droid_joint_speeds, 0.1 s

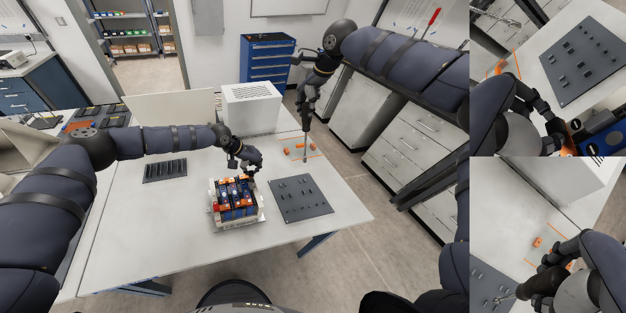R joints 107 41 -99 72 93 -84 20, 614 -279 351, -38 -14 -92, 91 14 -40, 23, tips 15 27 124, 24 64 125, 6 65 125, -10 43 56, -22 42 51. L joints 83 14 -104 80 100 -37 -22, 526 -90 146, 0 -3 -100, -16 99 -3, 7, tips 17 -31 124, 18 -62 125, 6 -45 63, -10 -43 56, -22 -42 51. Torso joints 865. Base. Camera 127 -4 676, 67 -4 -74, -5 -100 0

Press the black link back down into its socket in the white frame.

[0.00, 0.00, 0.00, 0.01, 0.00, 0.00, 0.00, 0.93, 0.000, 0.000, 0.000, 0.000, 0.000, 0.000, 0.000, 0.000, 0.000, 0.000, 0.000, 0.000, 0.000, 0.000, 0.000, 0.02, 0.03, 0.01, 0.03, 0.01, -0.01, 0.00, 1.00, 0.000, 0.000, 0.000, 0.000, 0.000, 0.000, 0.000, 0.000, 0.000, 0.000, 0.000, 0.000, 0.000, 0.000, 0.000, 0.000, 0.000, 0.000, 0.00]
